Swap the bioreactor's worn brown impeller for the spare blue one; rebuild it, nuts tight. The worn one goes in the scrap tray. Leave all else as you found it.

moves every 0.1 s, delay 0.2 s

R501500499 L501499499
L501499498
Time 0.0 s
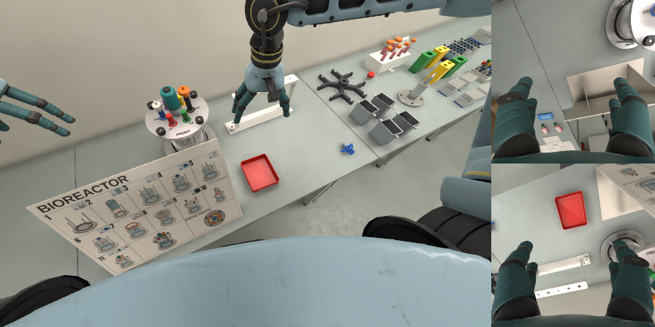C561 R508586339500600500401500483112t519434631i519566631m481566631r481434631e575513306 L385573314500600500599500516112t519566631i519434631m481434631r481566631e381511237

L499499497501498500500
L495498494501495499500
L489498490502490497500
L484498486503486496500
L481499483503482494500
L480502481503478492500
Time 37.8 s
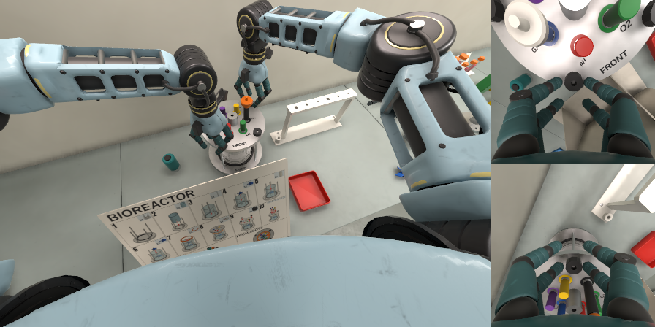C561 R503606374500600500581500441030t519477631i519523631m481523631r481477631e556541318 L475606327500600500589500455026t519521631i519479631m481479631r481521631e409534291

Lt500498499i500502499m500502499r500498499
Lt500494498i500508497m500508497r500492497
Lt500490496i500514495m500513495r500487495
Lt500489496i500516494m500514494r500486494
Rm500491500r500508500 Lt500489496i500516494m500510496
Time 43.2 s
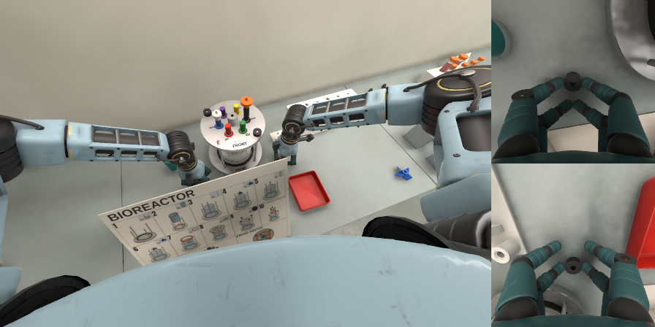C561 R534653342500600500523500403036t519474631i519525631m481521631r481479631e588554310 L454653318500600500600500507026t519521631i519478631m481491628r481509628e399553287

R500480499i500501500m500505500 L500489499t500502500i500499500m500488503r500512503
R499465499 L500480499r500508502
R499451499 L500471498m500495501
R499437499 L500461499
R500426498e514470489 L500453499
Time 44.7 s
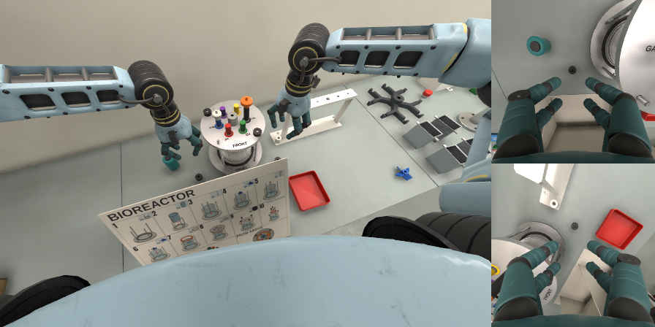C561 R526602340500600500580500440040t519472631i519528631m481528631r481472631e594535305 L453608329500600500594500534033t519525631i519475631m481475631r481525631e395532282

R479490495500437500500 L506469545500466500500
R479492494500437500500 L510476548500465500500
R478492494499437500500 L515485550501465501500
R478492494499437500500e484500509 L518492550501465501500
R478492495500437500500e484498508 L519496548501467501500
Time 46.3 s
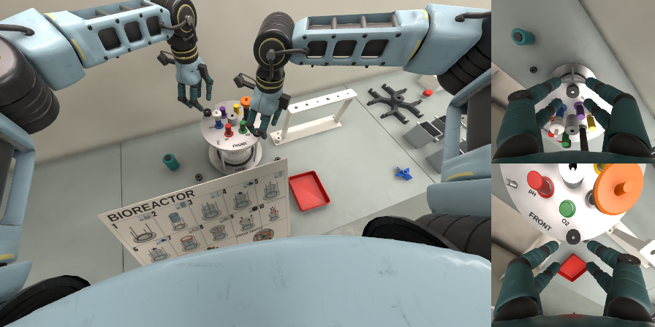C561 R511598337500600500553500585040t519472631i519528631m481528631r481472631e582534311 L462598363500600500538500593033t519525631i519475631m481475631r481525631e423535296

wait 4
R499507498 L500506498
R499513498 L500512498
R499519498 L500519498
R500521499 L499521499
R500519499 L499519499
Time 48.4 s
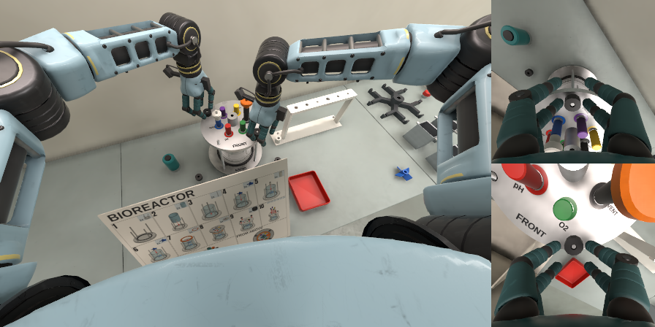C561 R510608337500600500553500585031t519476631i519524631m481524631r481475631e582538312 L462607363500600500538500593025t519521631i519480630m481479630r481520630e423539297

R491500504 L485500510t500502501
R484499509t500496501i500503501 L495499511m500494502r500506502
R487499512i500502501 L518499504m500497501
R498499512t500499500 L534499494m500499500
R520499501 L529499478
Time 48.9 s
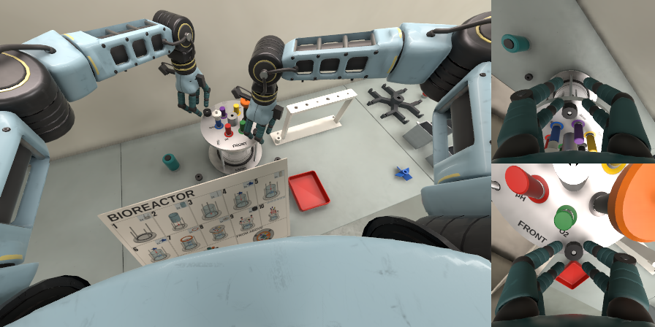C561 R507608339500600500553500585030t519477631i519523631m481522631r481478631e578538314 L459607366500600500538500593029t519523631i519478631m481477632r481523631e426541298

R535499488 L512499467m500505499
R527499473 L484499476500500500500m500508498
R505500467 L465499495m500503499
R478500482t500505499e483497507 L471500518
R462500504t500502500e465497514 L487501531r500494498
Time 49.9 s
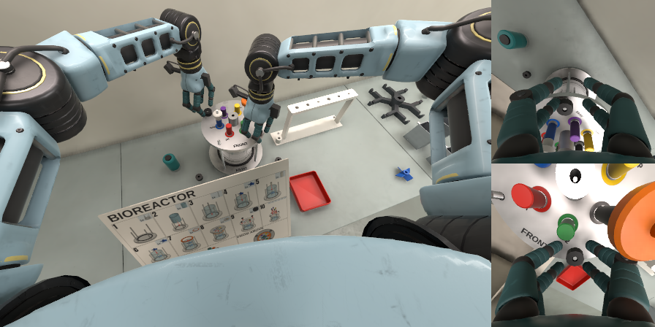C561 R509607340501600499554500584030t519477631i519524631m481523631r481478631e580538313 L465607364500600499539501592029t519523631i519477631m481470632r481523631e429540298

R505500466t499504499 L466499494m500503500
R477500481t499506499 L471500519
R461499504t500502500 L487501532
R472499524 L514501521r500493499
R495499531t500499500 L534500500r500498500
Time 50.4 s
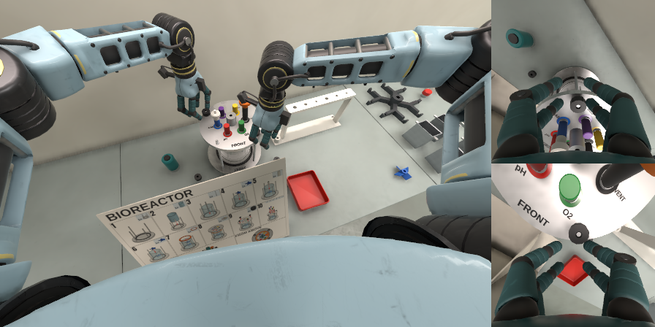C561 R509607334500600501554499584035t518478631i519529632m481523631r481478631e581538313 L457607364500600500538500592029t519523631i519477631m481477631r481525632e422539297

R523499515i500493499 L528499477
R538498493i500498500 L513498464
R528499474 L485498475m500508499
R505500466e509495495 L466499495m500503499
R477500482t500505499 L471500519
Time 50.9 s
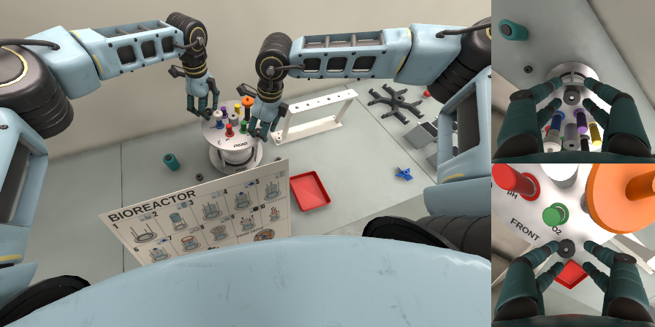C561 R514607338499600500554500584034t519473632i519523631m481523631r481478631e585538311 L464607360500600500538500592029t519523631i519477631m481476631r481523631e422537297

R462500503t500502500 L487501531
R472499524 L514500520r500493498
R495499531i500494499 L534500501r500498499
R522499516t500499500i500493498 L529499478
R538499494i500497499 L513498465
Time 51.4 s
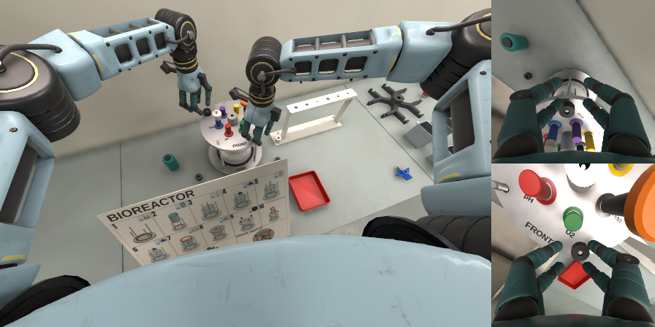C561 R507607339500600500554500584032t518477631i519525632m481523631r481478631e579538313 L462607366500600499538501592029t519523631i519477631m481472631r481523631e429540298

R528499474i500499500 L485498475m500508499
R505500466t500504499 L465499495m500503500
R477500481t500506499 L471500519m500501500
R462500503t500502500 L487501531r500494499
R473500524 L515500520r500493499
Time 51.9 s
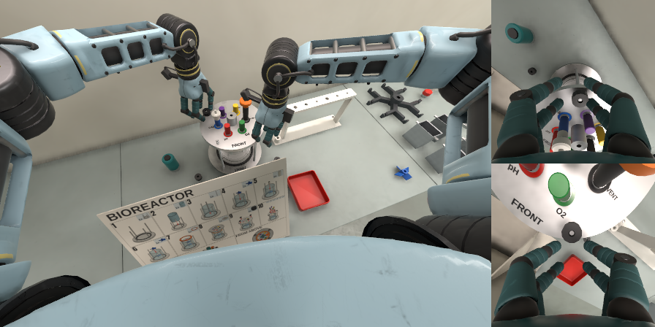C561 R512607334499600501554500584030t519477631i519523631m481523631r481478631e583538312 L458607362500600500538500592029t519523631i519477631m481477631r481528632e419538296

R495500531t500499500 L535500502r500498500
R522499516i500492498e512499495 L532499485
R538498495i500497499 L522498477
R532499481i500499500 L509498481m500510499
R516500477 Lm500505499
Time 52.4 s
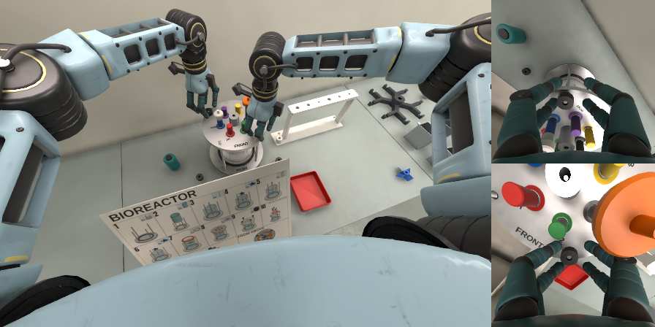C561 R512607340500600500554500584033t519473631i519522631m481523631r481478631e583538312 L467607363500600500539500592029t519523631i519477631m481473632r481523631e428539298

R503500483t499506499 Lm500501500
hold
Rt500501500
hold
hold
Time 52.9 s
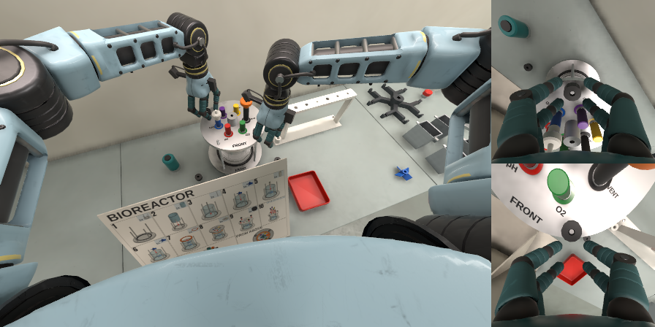C561 R515607334500600500554500584029t518477631i519523631m481523631r481478631e587538310 L466607361500600500538500592029t519523631i519477631m481477631r481523631e425538297

hold
L498500494
R498499498 L493500491
R496499494 L476500495e484495495
R491499492 L462499504
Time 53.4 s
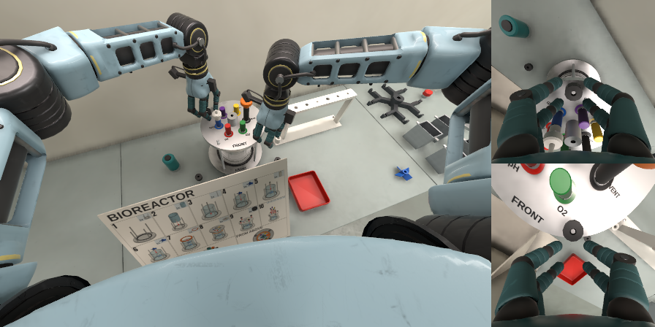C561 R515607334500600500554500584030t519477631i519523631m481523631r481478631e586538310 L466607360500600500538500592029t519523631i519477631m481477631r481523631e423538297

R476499499 L470499519
R464499511 L488499529
R473499525 L516500519r500494499
R494500530 L535500501r500498500
R521500515i500494498 L528499478r500499500
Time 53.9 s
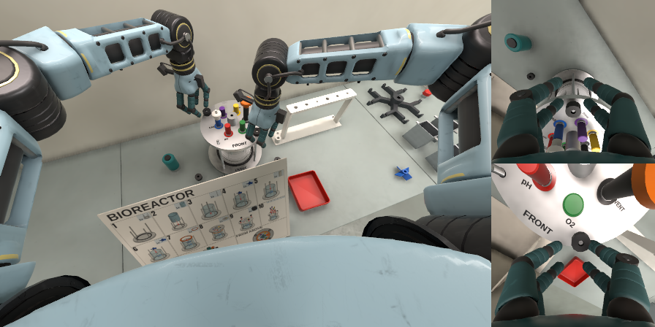C561 R507607336500600500554500584035t519477631i519528632m481523631r481478631e579538314 L459607366500600499538501592029t519523631i519477631m481477631r481524631e426540298

R537499493i500498499 L512499465m500506499
R527499473 L485498475m500508499
R505500466e510496495 L466499495m500503499
R478500482t499505499 L472499519m500501500
R462500504t500501500 L487501532
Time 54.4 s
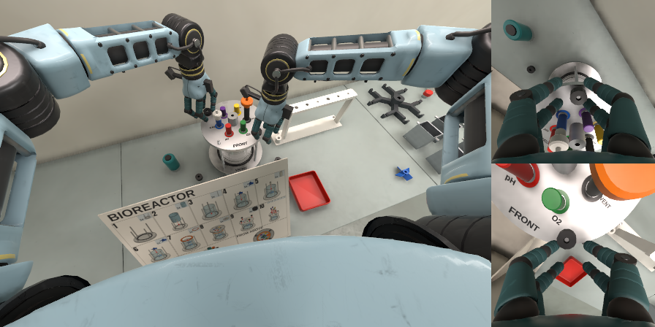C561 R514607335499600501554500584031t519476631i519523631m481523631r481478631e585538311 L461606360500600500539500592029t519523631i519477631m481477631r481529632e419536296

R472499524 L514500521r500493498
R495499531 L534500501r500498499
R522499515i500493499 L529499477
R538499493i500498500 L514498464
R528499473 L486498475m500508498
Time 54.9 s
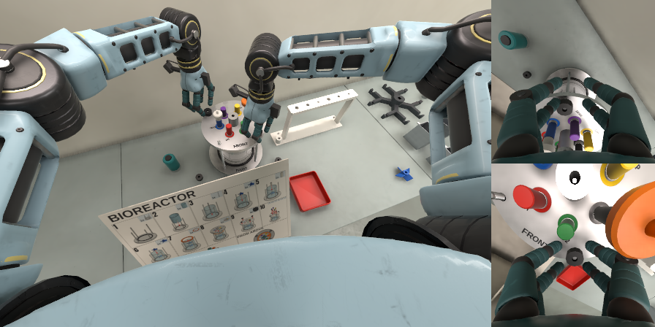C561 R509607340500600500554500584031t519477631i519524631m481523631r481478631e581538313 L465607364500600499539501592029t519523631i519477631m481470632r481523631e429539298

R506500466 L466499495m500503499
R478500482t499505499 L471500519
R462500504t500501500e463497515 L487501531r500494499
R472500524 L514500521r500493499
R494499531 L534500501r500498500
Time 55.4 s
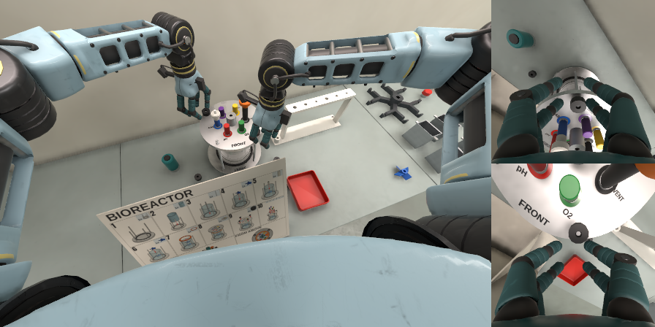C561 R509607334500600500554500584035t519477631i519528632m481523631r481478631e581538313 L457607364500600500538500592029t519523631i519477631m481477631r481525631e422539297

R522499515i500493499 L529499477
R538498493i500497500 L513498464
R528499474i500499500 L485498475m500508499e468486491
R505500466t499504499 L466498495m500503500
R477500482t499505499 L472499519m500501500
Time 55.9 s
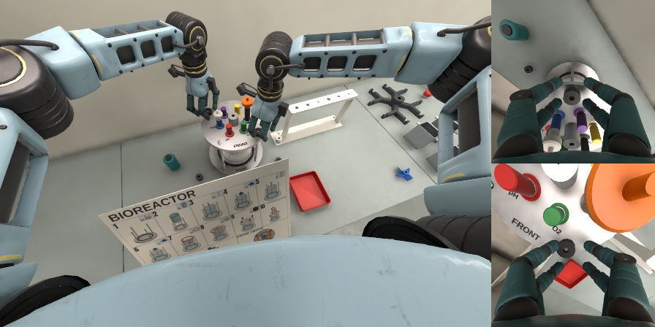C561 R514607338499600500554500584034t519473632i519523631m481523631r481478631e585538311 L464607360500600500538500592029t519523631i519477631m481476631r481523631e422537296

R462500504t499501500 L487501532r500494499
R472500524 L514501521r500493499
R495499531 L534500501r500497499
R522499516i500493499 L528499477r500499500
R538498493i500497499 L513498464
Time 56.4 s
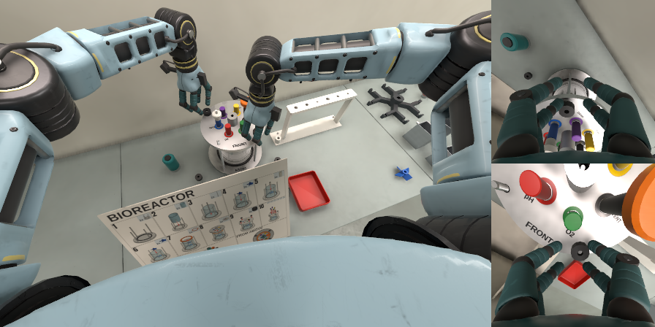C561 R507607339500600500554500584032t518477631i519525632m481523631r481478631e579538313 L462607366500600499538501592029t519523631i519477631m481472632r481523631e429540298

R527499473i500499500e525496488 L485498475m500508499
R505500466t500504499 L466499493
R477500482t500505499 L468500511m500501500
R461500503t500501499 L478501518
R468499517 L490501514r500492498
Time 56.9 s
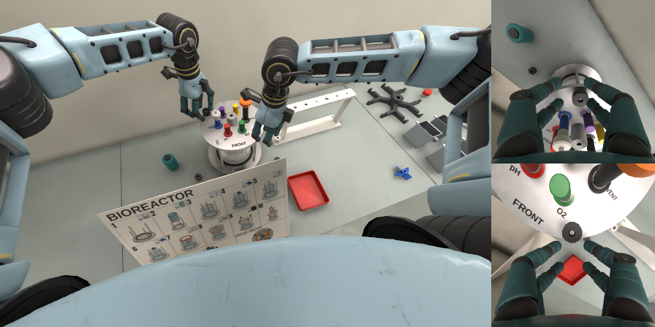C561 R512607334499600501554500584030t518477631i519523631m481523631r481478631e583538312 L458606361500600500538500592029t519523631i519477631m481477631r481529632e418537296

R484499520i500494499 Lr500496499
R497499513i500492498 L501499502r500499500
R503499507i500497499
hold
hold
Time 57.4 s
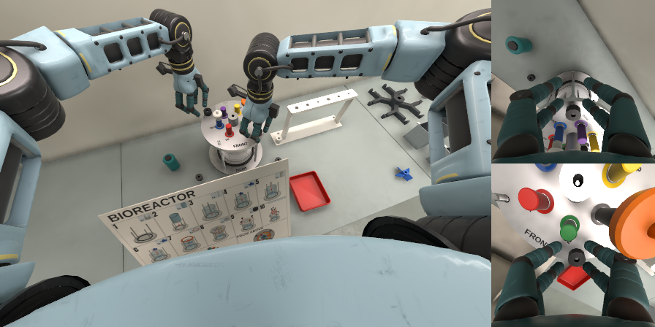C561 R506607339500600500554500584030t518477631i519523631m481523631r481478631e578538314 L457606364500600500538500592029t519523631i519477631m481477631r481523631e423539297

hold
hold
L501499503
R500499499 L507499506
R503499503 L523499502
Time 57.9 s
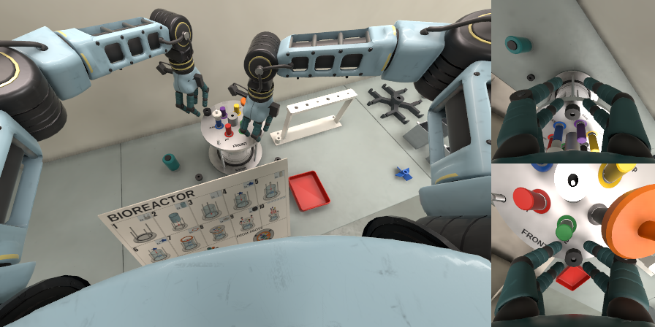C561 R506607340500600500554500584030t518477631i519523631m481523631r481478631e578538314 L457606365500600500538500592029t519523631i519477631m481477631r481523631e423539297

R508499506 L537499494
R524499499 L529499478
R536499487 L512499467
R527499473 L483499477m500507499
R506500466t500504500 L465499495m500503499
